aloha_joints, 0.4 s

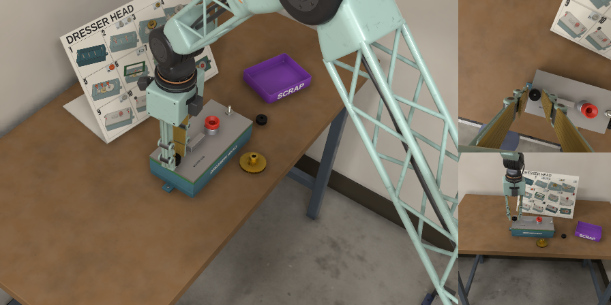R joints 13 45 96 0 39 157, 834 -191 110, 1 0 -100, 16 -99 0, 40. Torso joints 148. Camera 202 599 1249, 35 -57 -74, -81 -58 7
[0.235, 0.785, 1.672, 0.008, 0.676, 2.740, 0.23, 0.148]

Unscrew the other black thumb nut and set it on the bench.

[0.235, 0.785, 1.672, 0.008, 0.676, 2.740, 0.10, 0.148]
